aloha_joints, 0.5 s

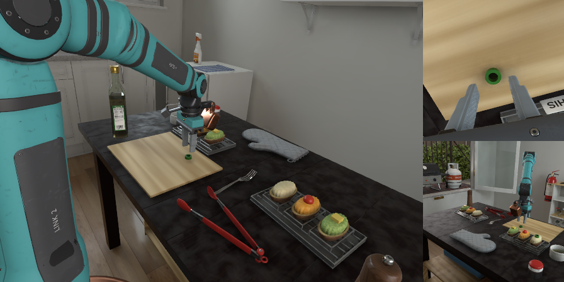R joints -39 -2 117 0 65 33, 487 339 60, 0 0 -100, -9 100 0, 42. Camera 140 -382 474, 47 77 -44, 87 -49 8
[-0.673, -0.032, 2.038, -0.001, 1.134, 0.585, 0.38]

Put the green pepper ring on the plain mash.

[-0.669, -0.013, 2.086, 0.002, 1.058, 0.579, 0.31]
